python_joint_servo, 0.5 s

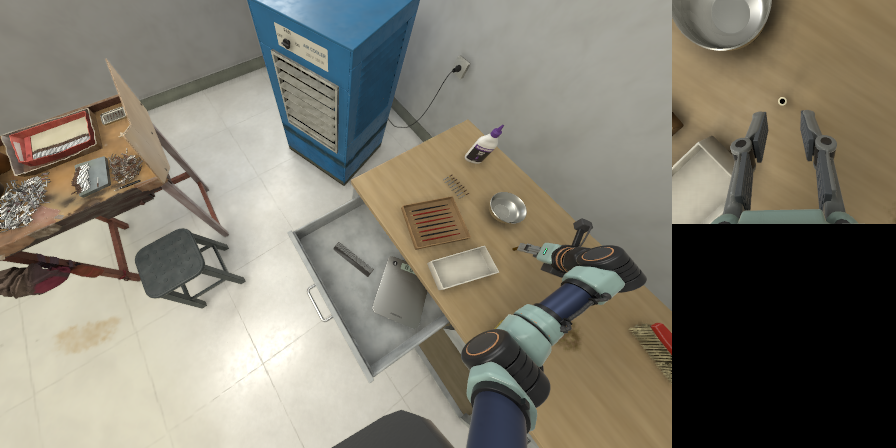R joints 81 40 60 13 -77 -31, 152 -630 207, 27 -33 -90, -77 -63 0, 34. Torso joints 260. Base. Camera 251 -24 868, 33 -15 -93, -43 -90 0
arm.servo_j([1.411, 0.693, 1.043, 0.221, -1.351, -0.533])
arm.gripper.move(0.034)
torso.move(0.260)
base.move(0.000, 0.000, 0.000)

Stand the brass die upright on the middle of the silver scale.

arm.servo_j([1.393, 0.750, 0.836, 0.224, -1.200, -0.549])
